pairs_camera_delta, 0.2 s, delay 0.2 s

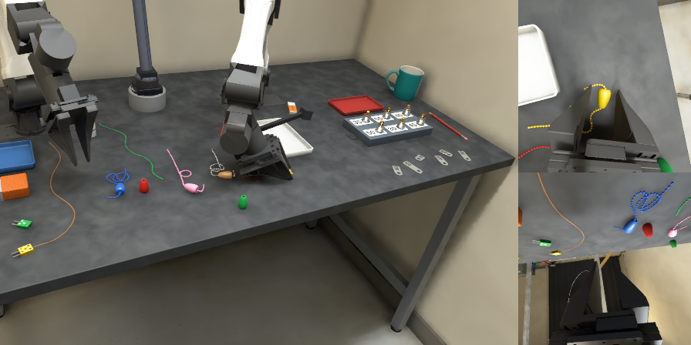R -341 -28 838, 39 92 1, 74 -32 59, 22. L 67 -4 1014, 38 74 55, 5 58 -81, 41. Camera 582, 12 -81 -57

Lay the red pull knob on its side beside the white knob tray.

R: position x=+0 y=+0 z=+0 rotation rx=+0.0 ry=+0.0 rz=+0.0 | L: position x=-9 y=-22 z=-21 rotation rx=-1.3 ry=-2.9 rz=+0.7
